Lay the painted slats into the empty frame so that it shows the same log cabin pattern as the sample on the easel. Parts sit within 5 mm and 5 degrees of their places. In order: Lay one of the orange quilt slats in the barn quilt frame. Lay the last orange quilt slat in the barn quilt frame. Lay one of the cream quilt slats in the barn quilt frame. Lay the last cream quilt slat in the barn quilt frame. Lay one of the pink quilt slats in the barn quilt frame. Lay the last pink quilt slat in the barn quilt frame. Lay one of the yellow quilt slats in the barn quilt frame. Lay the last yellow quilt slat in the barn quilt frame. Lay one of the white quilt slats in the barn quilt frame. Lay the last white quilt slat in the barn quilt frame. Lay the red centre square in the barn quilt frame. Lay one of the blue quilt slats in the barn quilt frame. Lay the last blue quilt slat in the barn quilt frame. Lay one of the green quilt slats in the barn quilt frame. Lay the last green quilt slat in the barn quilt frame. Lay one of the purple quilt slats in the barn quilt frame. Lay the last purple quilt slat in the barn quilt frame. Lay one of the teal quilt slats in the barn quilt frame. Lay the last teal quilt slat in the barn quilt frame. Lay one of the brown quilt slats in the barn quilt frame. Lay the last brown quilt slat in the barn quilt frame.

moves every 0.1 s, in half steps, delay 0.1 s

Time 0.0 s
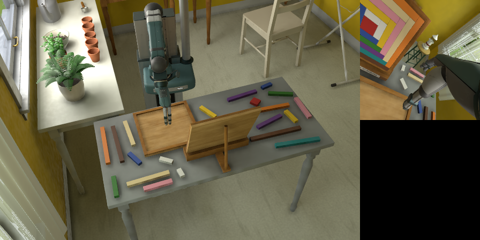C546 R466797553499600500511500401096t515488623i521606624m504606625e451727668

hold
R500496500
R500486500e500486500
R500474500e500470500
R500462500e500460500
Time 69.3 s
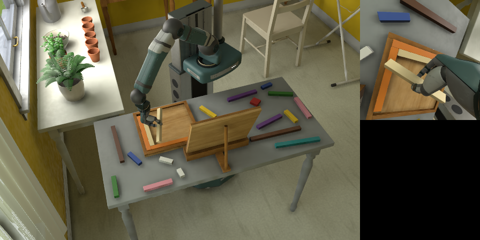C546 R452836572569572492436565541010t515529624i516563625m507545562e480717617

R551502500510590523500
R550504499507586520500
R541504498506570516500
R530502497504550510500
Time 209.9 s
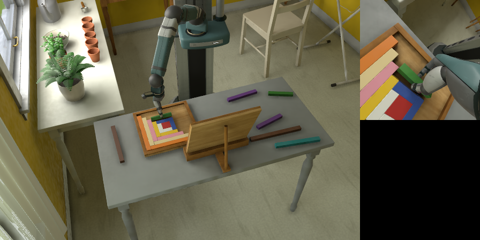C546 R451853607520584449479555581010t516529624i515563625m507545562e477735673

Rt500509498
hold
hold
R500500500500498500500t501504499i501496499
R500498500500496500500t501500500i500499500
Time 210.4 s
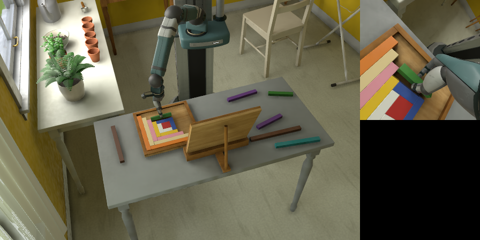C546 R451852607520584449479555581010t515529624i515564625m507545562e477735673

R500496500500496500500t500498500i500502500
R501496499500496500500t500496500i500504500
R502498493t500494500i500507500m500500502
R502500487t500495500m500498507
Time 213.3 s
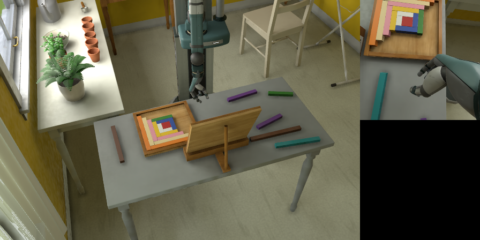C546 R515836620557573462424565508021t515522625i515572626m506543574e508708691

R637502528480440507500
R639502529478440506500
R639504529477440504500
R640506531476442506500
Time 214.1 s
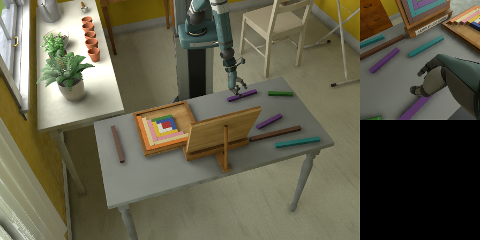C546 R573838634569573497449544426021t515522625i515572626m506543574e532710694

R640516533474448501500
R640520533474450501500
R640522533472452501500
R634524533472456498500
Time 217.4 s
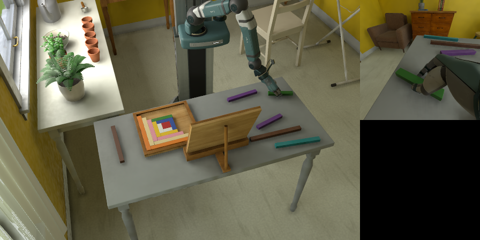C546 R627856648562578513511507401009t515529624i515563625m506544570e562733692

R478442493497496511500
R457434485495490521500m500500497
R428440473490484533500
R404452465489476542500
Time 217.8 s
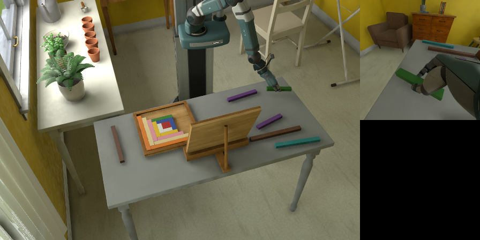C546 R622845646555583513515505401009t515529624i516563625m506544568e556724695

R390466461492472548500t502513496m500500497
R385474458494470551500
R382482455497468548500
R379486455500466545500m500501499
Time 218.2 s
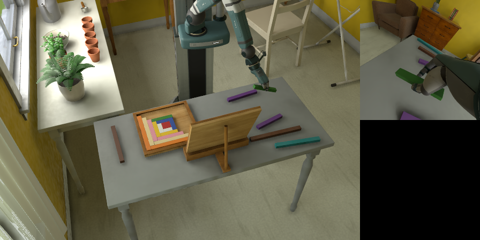C546 R595837637517598514535507406009t515529624i516563625m506544564e540712696

R379490455505464544500
R378492453508462542500
R375498453512462538500
R375500453515460535500
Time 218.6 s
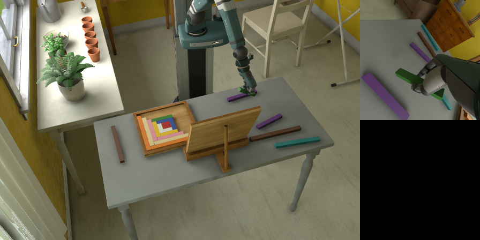C546 R571835629485598516552522417010t515529624i516563625m506544563e533711693

R374500455518458532500
R374502455520458525500
R374504455521458521500
R372504456523458517500
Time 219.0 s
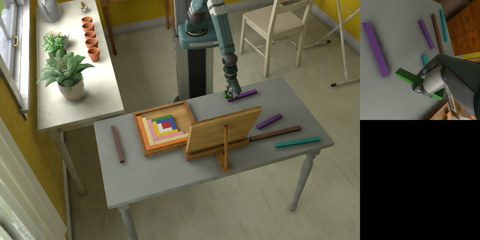C546 R544835619458589519566544440010t515529624i516563625m506545563e525715685

R371506457525458513500
R372508459526456509500
R374510457527456503500
R374512457527456497500
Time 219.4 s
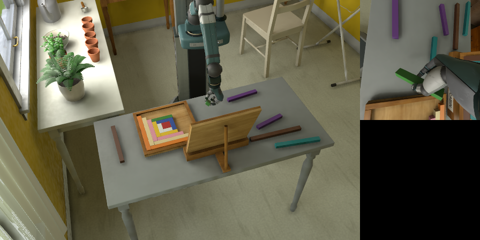C546 R512836609442580518576561478010t515529624i516563625m506545563e512726672

R374512457527456494500
R379512461526458490500
R401510467519466488500
R431510476515476490500
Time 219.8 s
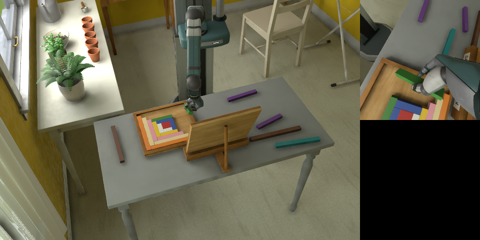C546 R485838600441580515581557514010t515529624i516563625m506545563e499743663

R467506487507486493500
R493502495
hold
hold
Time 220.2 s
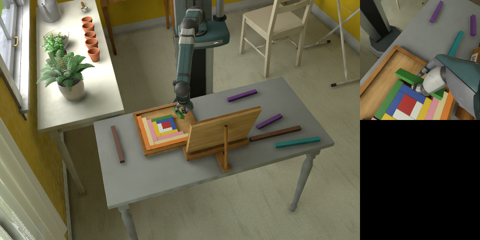C546 R478839598443581514581553524010t515529624i516563625m506545563e496749661

hold
hold
R501510499
R500522497t502511497i501488497
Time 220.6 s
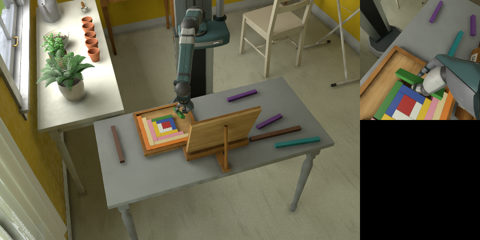C546 R478839597443581514581553524010t515529624i516563625m506545563e496749661

R500532497i501489497
R501538499500502500500
R503538495
R503534492500500500500t502510498
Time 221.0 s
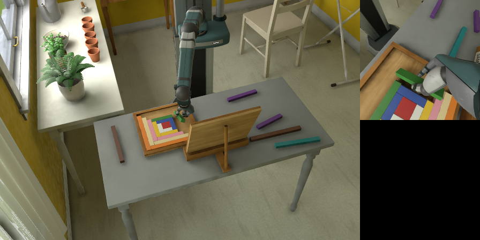C546 R478846597443581515581553524010t515529624i515564626m506545563e496753660

R501530489
R498526489
R498516491
R499506496
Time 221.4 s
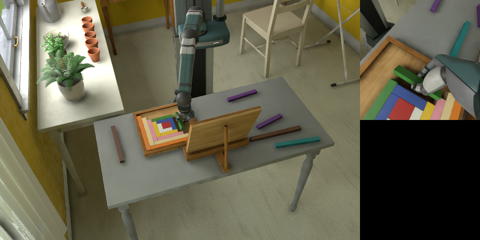C546 R479853594443581515581553524009t516529624i515563625m506545563e496761658

hold
hold
R499498499500498500500t500505499i501495499
Rt500499500i500501500
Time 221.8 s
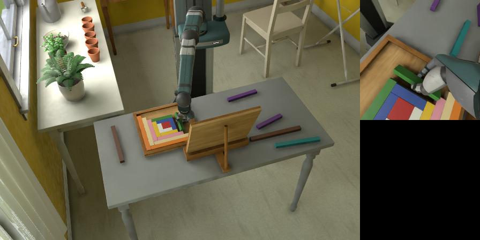C546 R478853594443581514581553524009t516530624i515563625m506545563e496762658

R500498500500498500500t500498500i500502500
R500498500499496499500t500496500i500504500
R495498497t500494500i500506500m500500502
R485498495i500506500m500499505
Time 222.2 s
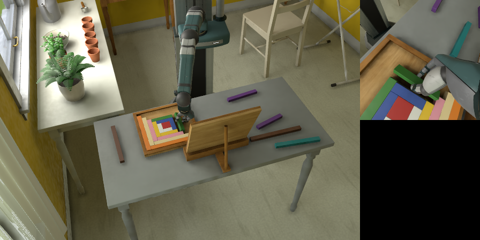C546 R478852594443581513581553526015t516526624i515567626m506545563e496762658

R479500495t499497500i500504500m500500506
R482500495i500501500m500500506
R485502495m500500506
R488502495500500500500m500500502
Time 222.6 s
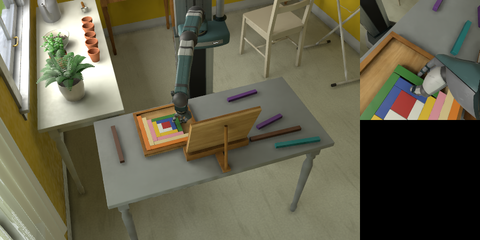C546 R474852592444582513581552526019t515523624i515571625m506544571e494765658

R493500498m500500502
R497502500m500500502
hold
hold
R503502500
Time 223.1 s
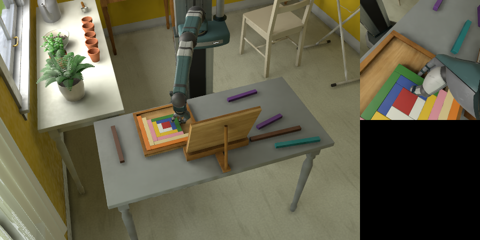C546 R473852592444582513582552526020t515523624i515572626m507544574e493766658

R507498502500498500500
R507494502
R506486500i500499499
R504472499
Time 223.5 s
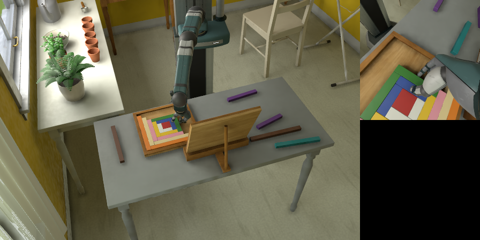C546 R474851593444582512581552526020t515523624i515571626m507544574e494765658

R508460500499502501500
R528452502496508504500i500501500
R554450500493514507500
R588460499487520509500
